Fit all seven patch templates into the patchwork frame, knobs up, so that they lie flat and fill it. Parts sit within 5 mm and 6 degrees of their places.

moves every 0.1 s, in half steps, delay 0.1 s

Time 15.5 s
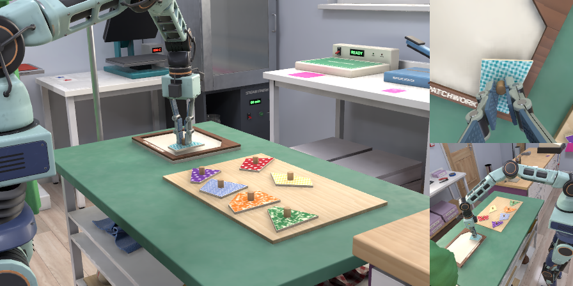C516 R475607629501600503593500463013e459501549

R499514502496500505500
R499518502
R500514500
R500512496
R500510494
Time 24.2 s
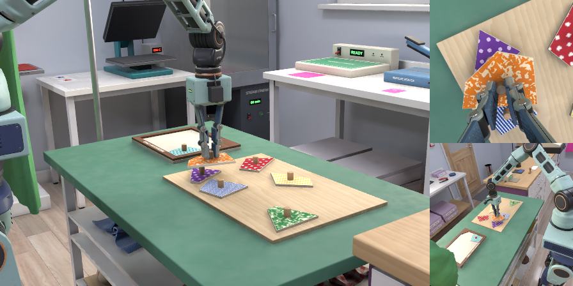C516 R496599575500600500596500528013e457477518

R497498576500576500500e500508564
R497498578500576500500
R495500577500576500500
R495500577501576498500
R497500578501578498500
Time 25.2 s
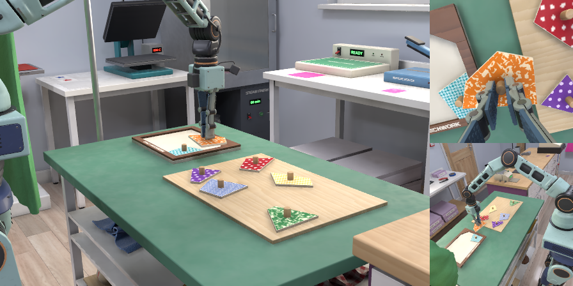C516 R493599617499600500539500408013e451485556

R497500578500576500500
R496502580500576500500
R495506575501574498500
R497510571501570498500
R498518557501556498500
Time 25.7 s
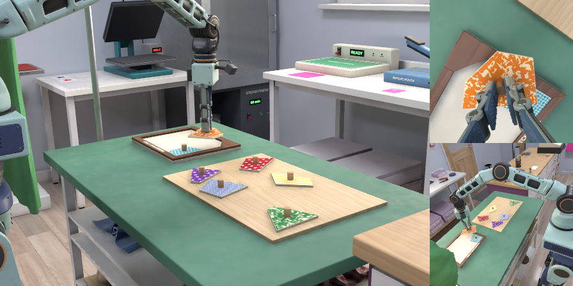C516 R492599638499600501468500405013e444498573

R499528538500538500500
R499532519500520500500
R500532506
R500520500
hold
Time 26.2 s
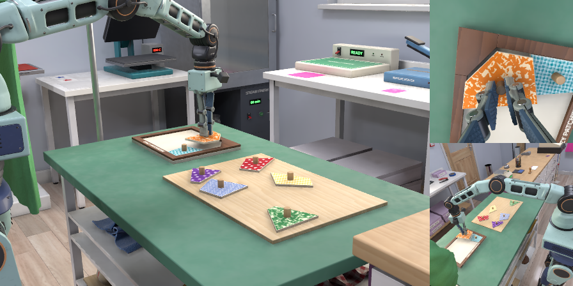C516 R491607645499600501446500416013e443508578

hold
hold
R499506502500500496500
R499510502500502494500
R499512502
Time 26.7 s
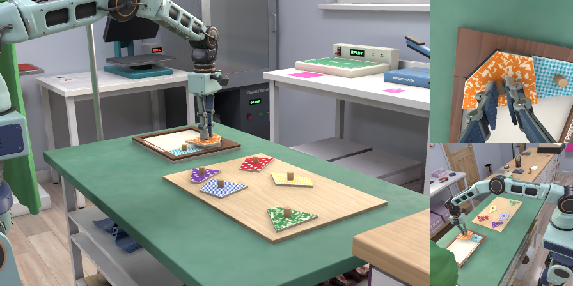C516 R491608646501600501446501416013e442507579

R503512499
R503512497
R504510495
R502506494
hold
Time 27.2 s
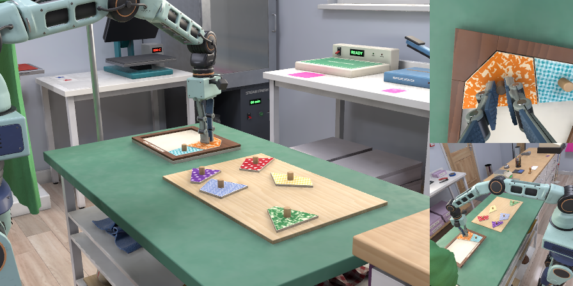C516 R492611645502600501445502416013e442508578

R501502498
hold
R501502498500500500521
hold
hold
hold
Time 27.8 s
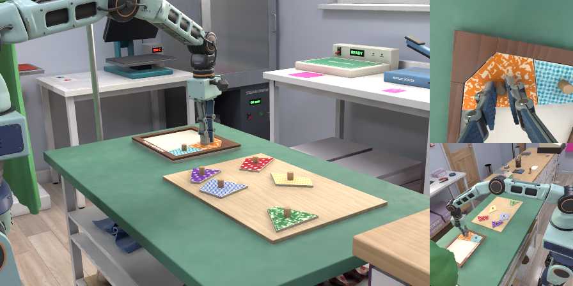C516 R492611645502600501445502416027e443508578

hold
hold
R499496502
R500478500
R501460498500496500500
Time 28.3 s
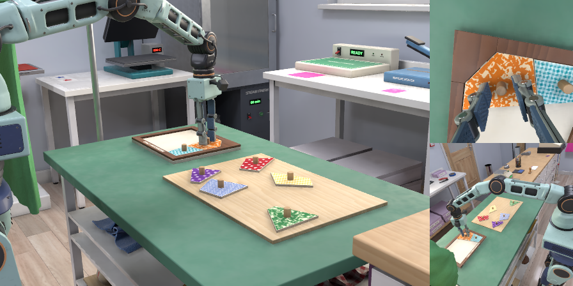C516 R492609645502600501445502416035e442507578

R500454483500484500500
R497458467500470500500e512442468
R499470446500450500500e520438452
R499482429497432501500e522440442
R496492419497426501500
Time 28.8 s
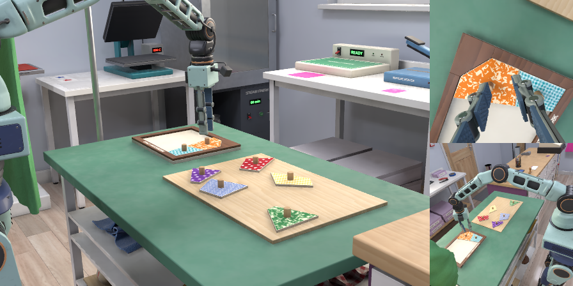C516 R492600633502600501480502402035e446491568

R495496421499426502500
R497498422497426501500
R497500422497426501500
R495500421499424504500
R497500422499424504500e520480430
